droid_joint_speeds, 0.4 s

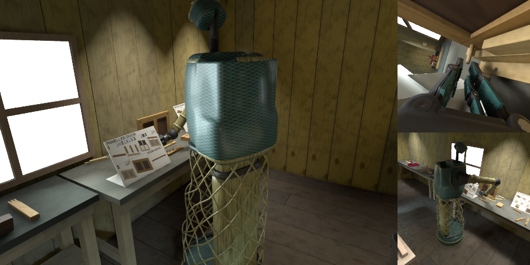R joints 86 15 39 87 66 -35 95, 694 158 73, 3 95 -31, 13 -32 -94, 15. Torso joints 818. Base. Camera -1018 829 738, 79 -53 -29, -57 -82 -4

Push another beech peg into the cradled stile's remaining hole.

[0.00, -0.01, -0.01, -0.01, -0.01, -0.02, 0.02, 1.00, 0.000, 0.000, 0.000, 0.000]
